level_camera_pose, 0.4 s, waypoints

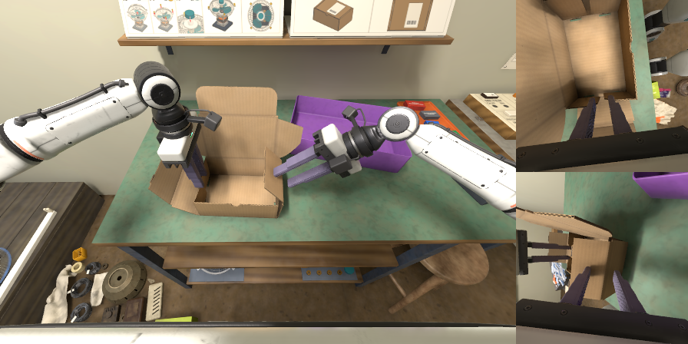R 71 418 315, -74 67 3, 67 74 -3, 50. L -155 434 324, 5 100 1, -4 1 -100, 28. Base. Head 0 52. Camera 515, 0 78 62, 100 0 0
R518604329426567503567574497050 L461608331505600501496501400028 B500500500 E500500

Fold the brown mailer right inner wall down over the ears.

R512607329437578502578563497050 L461610331505600500496500400028
